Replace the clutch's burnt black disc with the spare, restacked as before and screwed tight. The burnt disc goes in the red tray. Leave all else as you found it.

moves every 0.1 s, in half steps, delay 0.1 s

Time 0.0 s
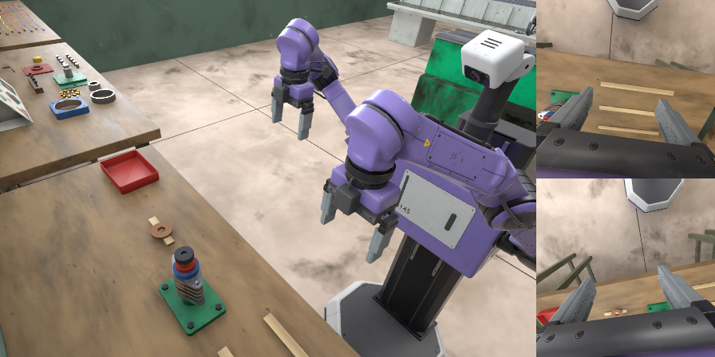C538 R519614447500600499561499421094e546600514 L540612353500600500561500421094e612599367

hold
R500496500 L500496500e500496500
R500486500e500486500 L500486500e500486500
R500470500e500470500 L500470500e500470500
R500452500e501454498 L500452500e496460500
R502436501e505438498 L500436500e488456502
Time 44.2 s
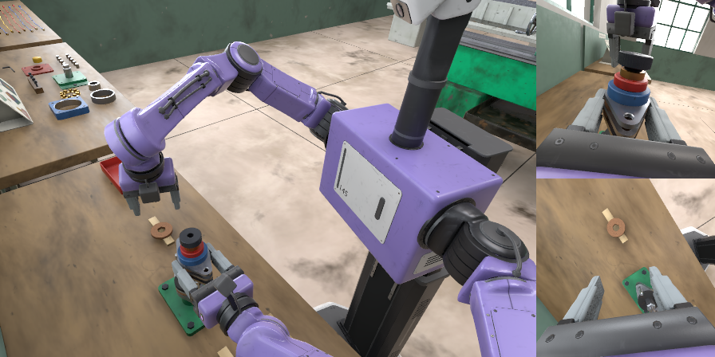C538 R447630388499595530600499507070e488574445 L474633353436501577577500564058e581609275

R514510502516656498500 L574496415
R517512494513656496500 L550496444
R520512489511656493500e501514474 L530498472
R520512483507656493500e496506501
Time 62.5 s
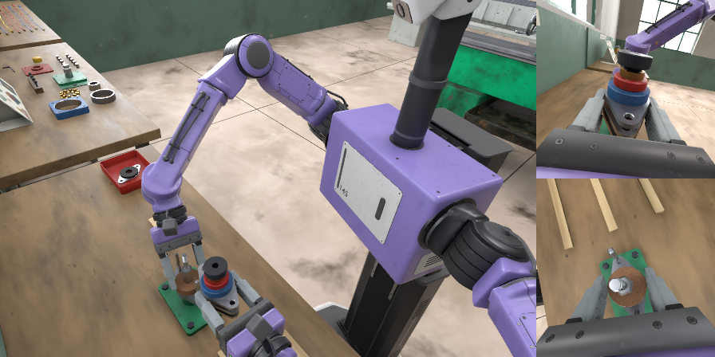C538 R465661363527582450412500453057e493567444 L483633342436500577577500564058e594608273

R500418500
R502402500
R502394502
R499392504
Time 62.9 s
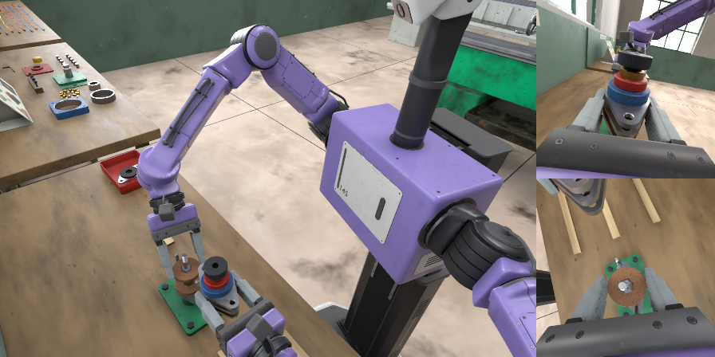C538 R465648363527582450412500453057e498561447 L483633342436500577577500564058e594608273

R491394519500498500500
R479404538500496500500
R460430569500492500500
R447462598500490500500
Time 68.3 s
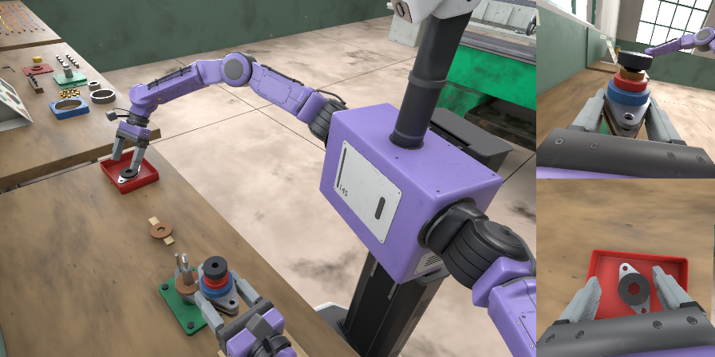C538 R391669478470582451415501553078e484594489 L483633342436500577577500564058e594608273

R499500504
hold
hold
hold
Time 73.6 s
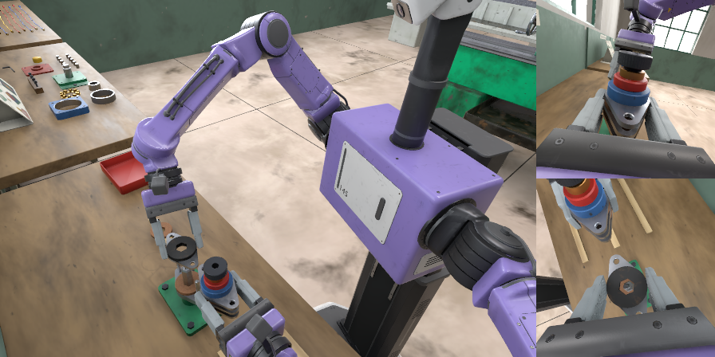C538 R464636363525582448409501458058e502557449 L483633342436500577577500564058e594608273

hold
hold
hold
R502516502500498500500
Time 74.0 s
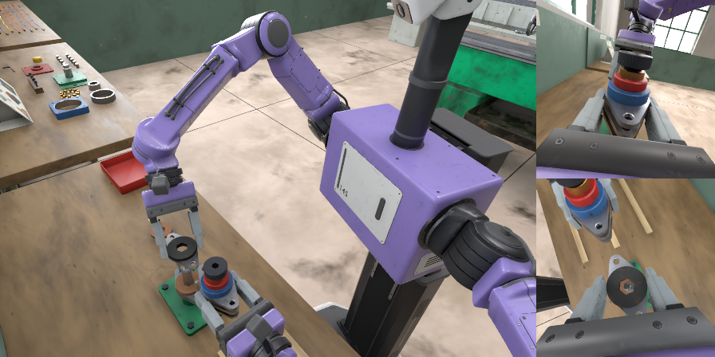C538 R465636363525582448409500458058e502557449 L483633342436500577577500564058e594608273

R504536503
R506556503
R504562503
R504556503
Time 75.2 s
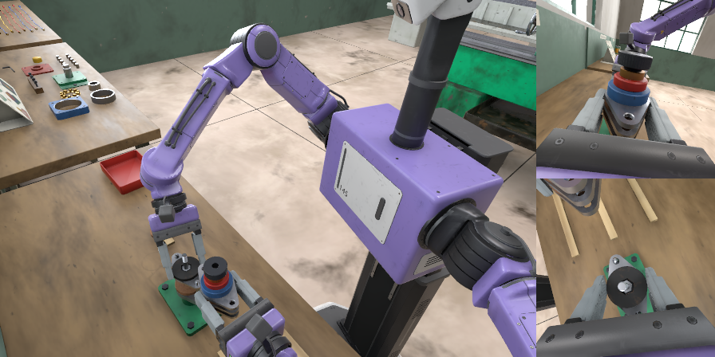C538 R465653363525582448410501457058e496563446 L483633342436500577577500564058e594608273

hold
hold
R502518500
R502536500
R502548502
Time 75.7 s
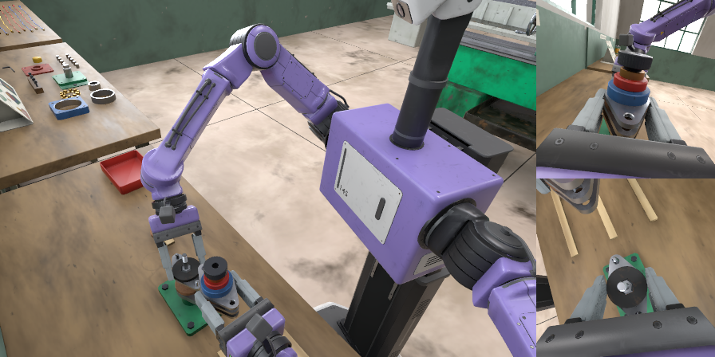C538 R465655363525582448410501457058e495564446 L483633342436500577577500564058e594608273

R502546502
R502534502
R502522502500500502512
hold
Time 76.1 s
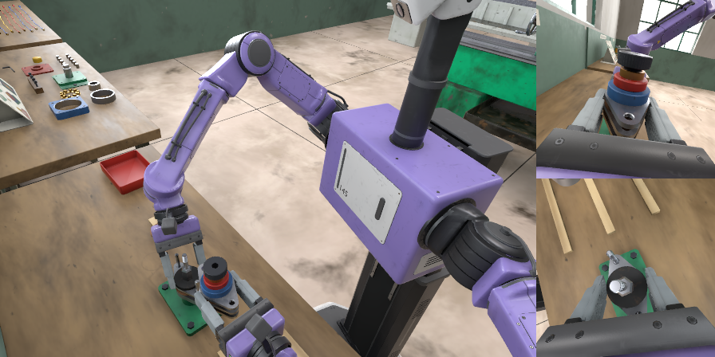C538 R465661363525582448410501457058e493566445 L483633342436500577577500564058e594608273

hold
R502500500500500500500
hold
R502492500
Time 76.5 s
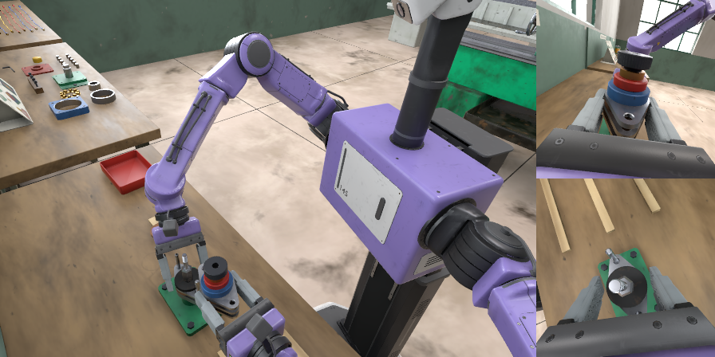C538 R465662363525582448410500457070e493567445 L483633342436500577577500564058e594608273

R502488500
R502486502
hold
hold
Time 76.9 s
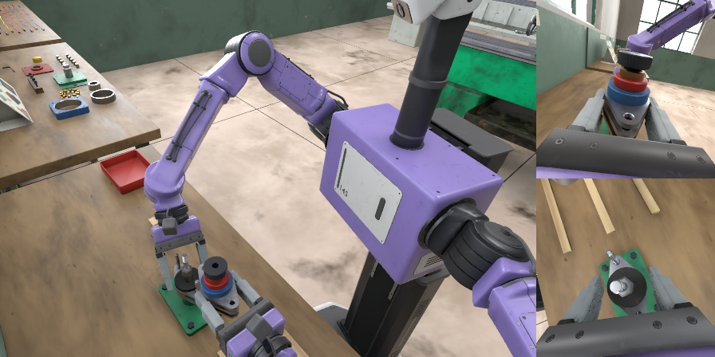C538 R465661363525582448410500457070e493566445 L483633342436500577577500564058e594608273

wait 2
R502500500
R502500500500500500460
R502502500500500500460
R500500500500500500460
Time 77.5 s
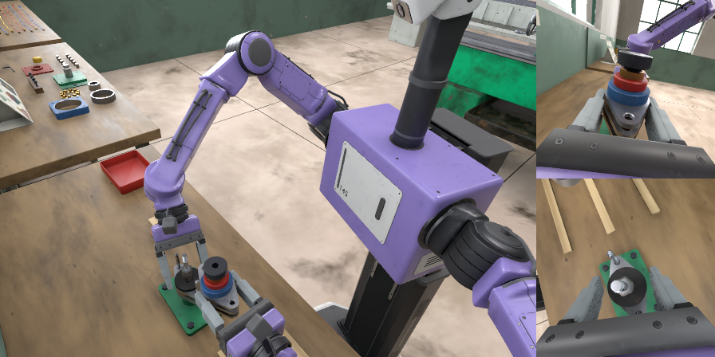C538 R465661363525582448410500457058e493566445 L483633342436500577577500564058e594608273

R502500500500500500490
R502496502500500500490
R502472502500500500490
R500444502
R500416500
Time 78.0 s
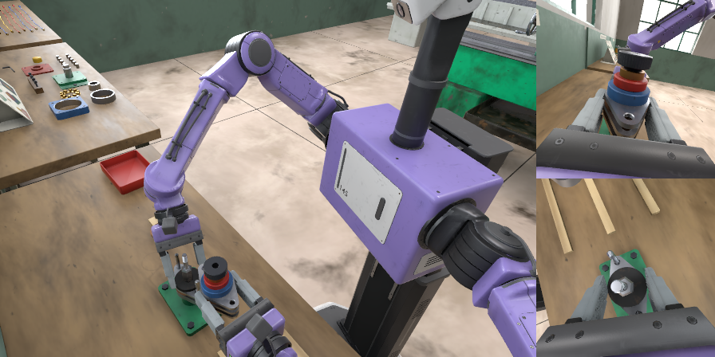C538 R465660363525582448410501457057e494566445 L483633342436500577577500564058e594608273

R502400500
R500392500
R497390506
R485398524500506500500
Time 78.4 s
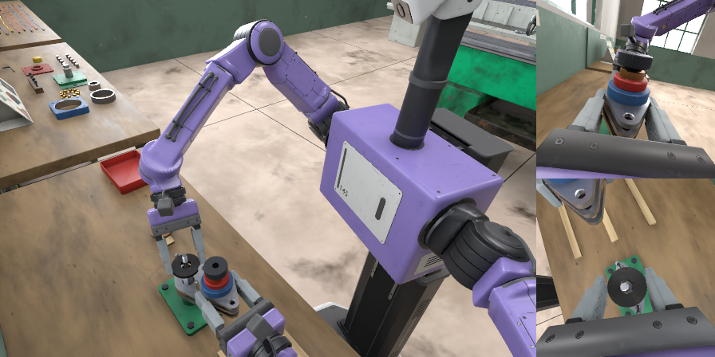C538 R465645363525582448410500457057e500559448 L483633342436500577577500564058e594608273

R469410550500512500500
R451438580500520500500
R435464606500526500500e511488572
R426486619500528500500
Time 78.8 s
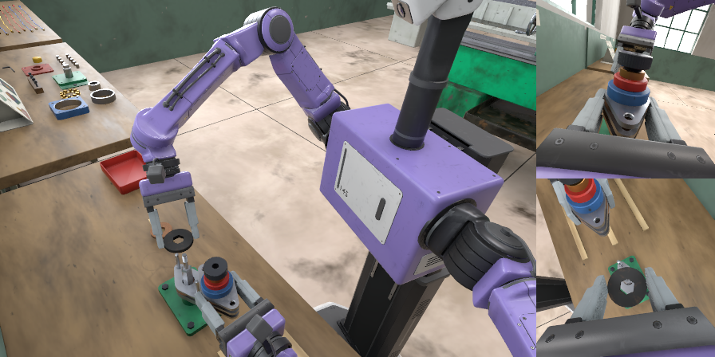C538 R460632370521582447407500463057e504555456 L483633342436500577577500564058e594608273

R421496627500530500500
R421500627500532500500
R420502629500532500500
R420508629500532500500
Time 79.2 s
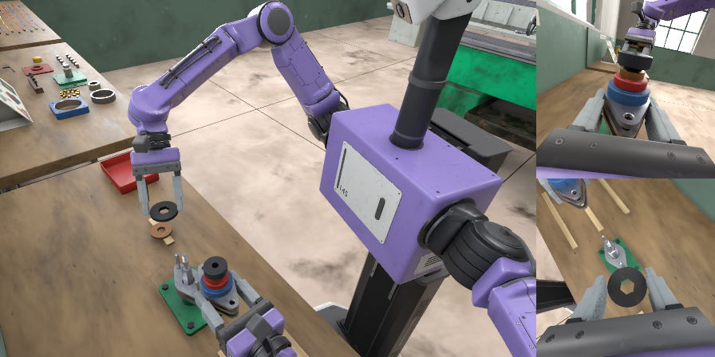C538 R448631389513582444402500479057e504555467 L483633342436500577577500564058e594608273

R420512629502532500500
R420520629502532500500
R421526627502532500500
R421534625500530502500
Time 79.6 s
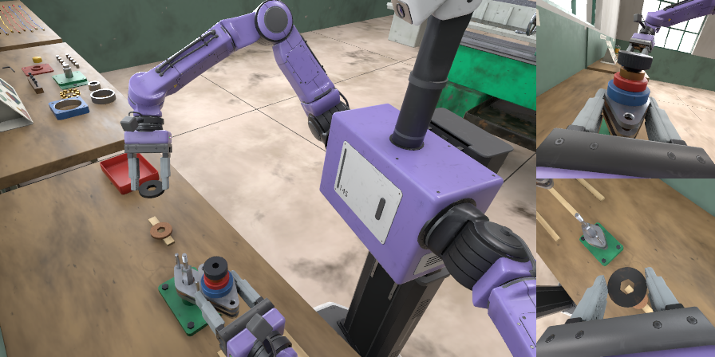C538 R437632406504582443400501493057e504556473 L483633342436500577577500564058e594608273

R423538625500530502500
R423546623500530502500
R425550623502530500500
R426556619502530500500
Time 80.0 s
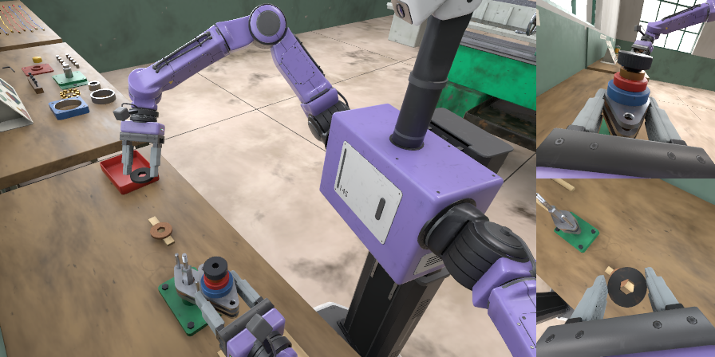C538 R424638425495582443400500510057e502560479 L483633342436500577577500564058e594608273

R428560619502530500500
R428562618500530500500
R428564618500530502500
R428564618500530502500
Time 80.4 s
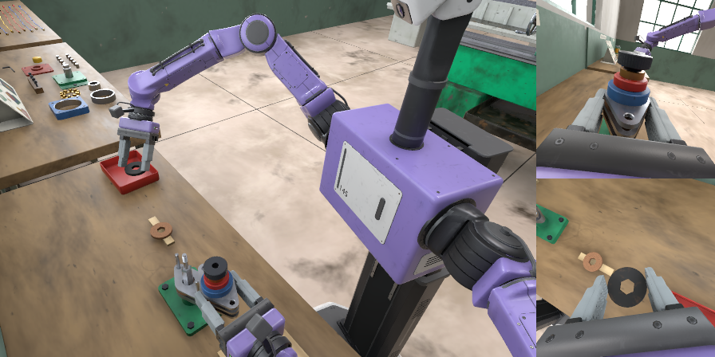C538 R413647443486582445403501525057e497567484 L483633342436500577577500564058e594608273

R428564618500528502500
R426564617502528500500
R428564616502528500500
R431560610502528502500
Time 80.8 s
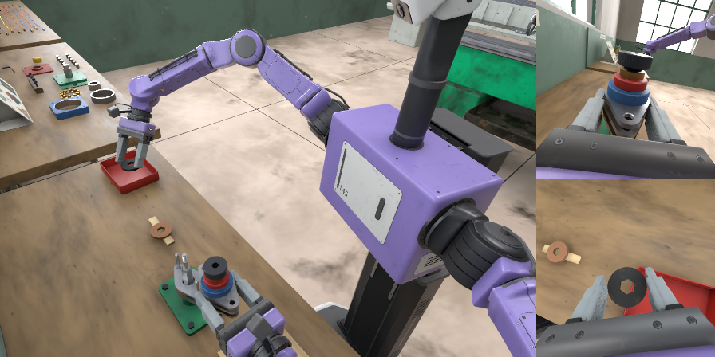C538 R400659463477582448409501541057e489581488 L483633342436500577577500564058e594608273

R441552597500524502500
R459536569500518502500
hold
hold
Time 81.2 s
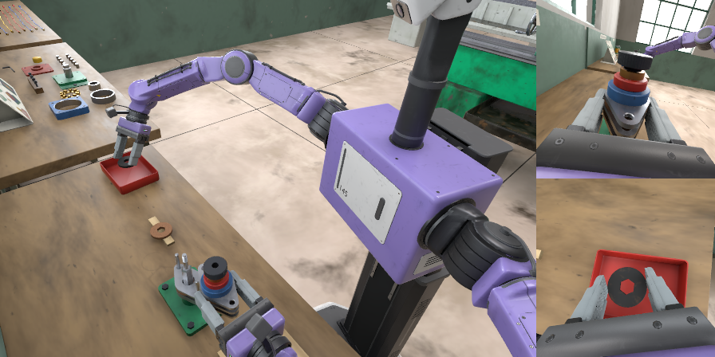C538 R392666477471582451414501551057e485591489 L483633342436500577577500564058e594608273

hold
hold
hold
R500524500
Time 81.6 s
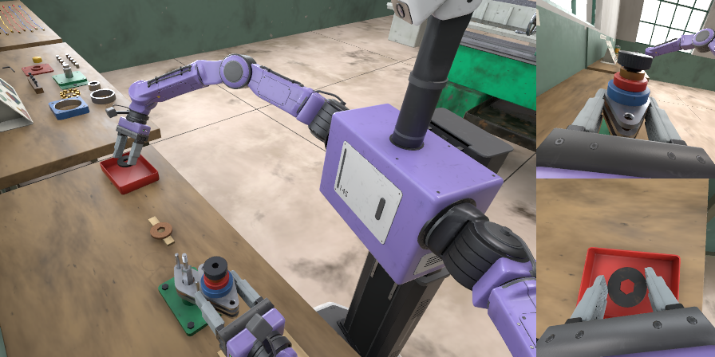C538 R391667479470582452415500553057e484593489 L483633342436500577577500564058e594608273

R500548498
R500564498
R502566498
R502550500
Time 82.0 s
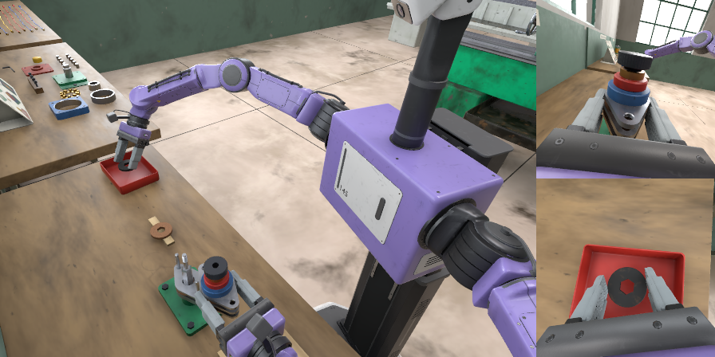C538 R391672478470582451415500553057e483596488 L483633342436500577577500564058e594608273

R502532500500500500515
hold
hold
hold
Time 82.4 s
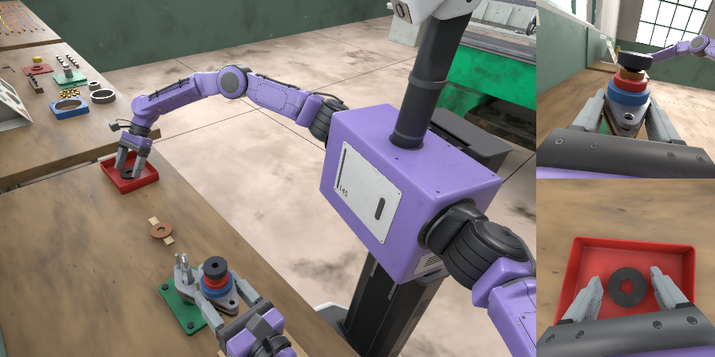C538 R391679478470582451415500553072e482600488 L483633342436500577577500564058e594608273

hold
hold
R502468502
R504436497500498502500
R520410474500482502500
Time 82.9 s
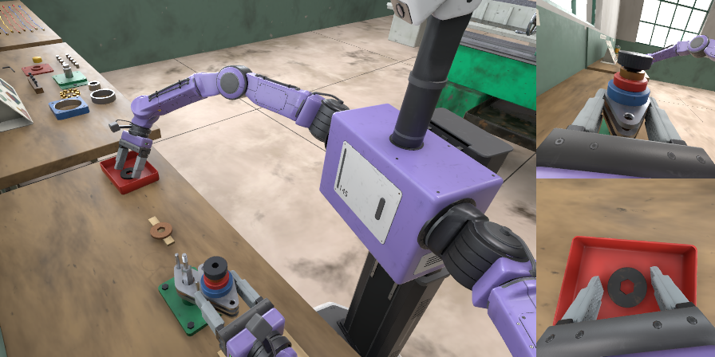C538 R390678478470582451415500553072e483598488 L483633342436500577577500564058e594608273

R539406447500464500505
R564430414500440500500
R583460390500424498504
R596484374500412498500
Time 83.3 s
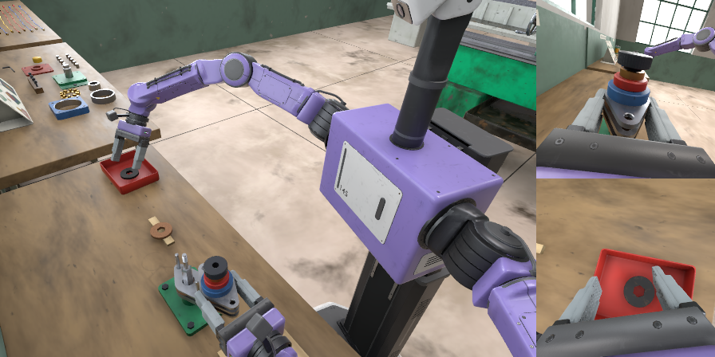C538 R396665470479582447407500536081e485589488 L483633342436500577577500564058e594608273

R601494366500406498503
R603498364498404500500
R603498366498404500503
R602504368498410498500
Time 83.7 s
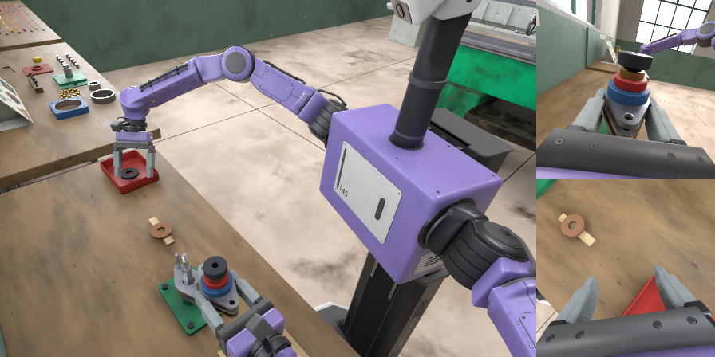C538 R410664450506582443401500489087e484585482 L483633342436500577577500564058e594608273

R600510370500418498500e487492448
R596520372500436498500e491488448
R591530375500454498500
R582536386498474500500
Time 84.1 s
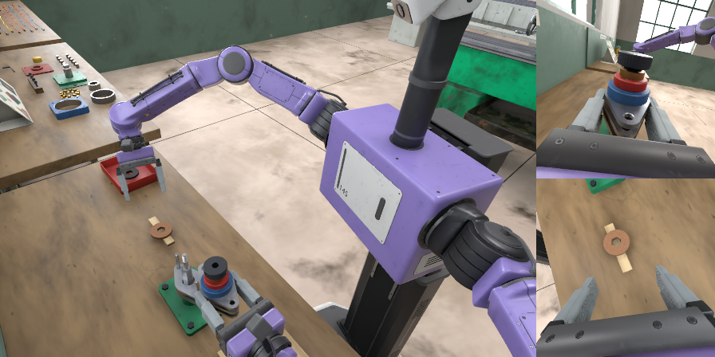C538 R423665432527582450412500452087e483584476 L483633342436500577577500564058e594608273

R569536404
R547526436
hold
R510506487
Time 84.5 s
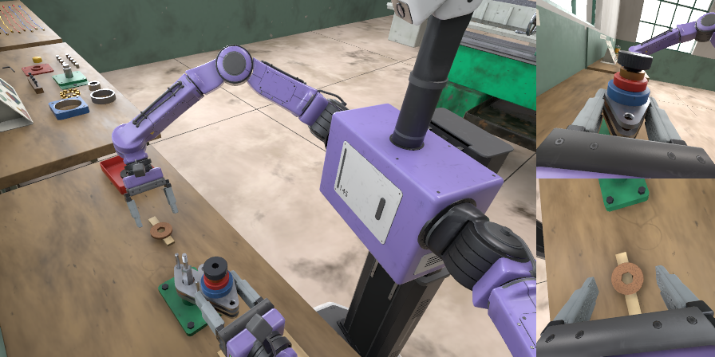C538 R434670416533582453418500443087e483582470 L483633342436500577577500564058e594608273

R504502497500500500500
hold
hold
R502514500500498500500
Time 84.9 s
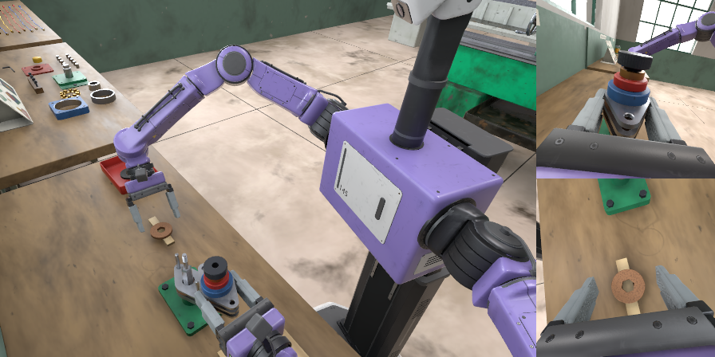C538 R436671414533582453418500443087e483582469 L483633342436500577577500564058e594608273

R504528501
R504538501
R502536500
R502528502
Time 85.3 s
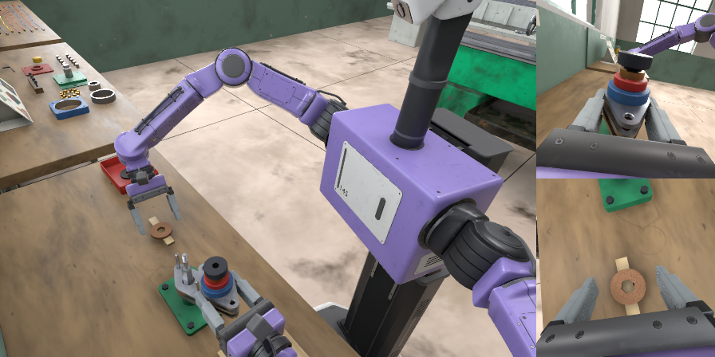C538 R436675414534582453419500442087e481584468 L483633342436500577577500564058e594608273

R502516502
hold
hold
hold
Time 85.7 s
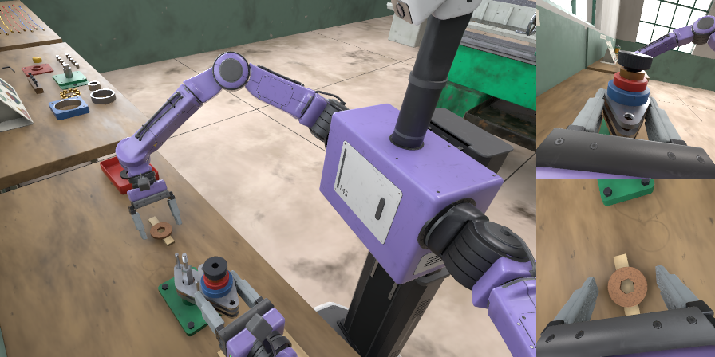C538 R436678414534582453419500442087e481585468 L483633342436500577577500564058e594608273

R500500500500500500460
R502500500500500500460
R502498500500500500460
R502498500500500500490
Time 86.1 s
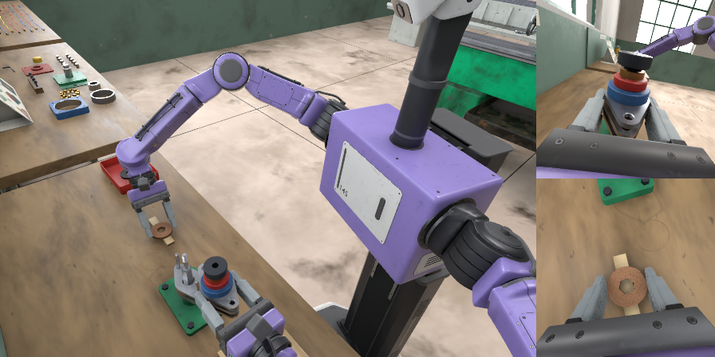C538 R436678414534582453419500442058e481586468 L483633342436500577577500564058e594608273

R502494500500500500490
R502472500500500500490
R503444496
R513414481500502500500
R523394463500504500500
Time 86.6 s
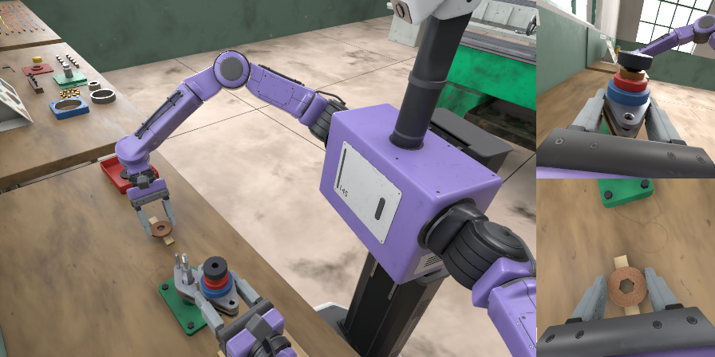C538 R436675414533582453419500442057e481584468 L483633342436500577577500564058e594608273

R536392440500506500500
R547396423500508500500
R554406412500510500500
R555410406500512500500
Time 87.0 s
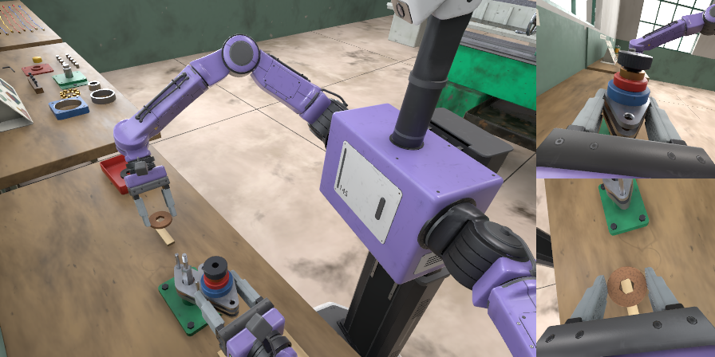C538 R441658405532582453417500445057e488571467 L483633342436500577577500564058e594608273

R557412405500512500500
R557414403498512500500
R560420399498510500500
R563430393498508500500
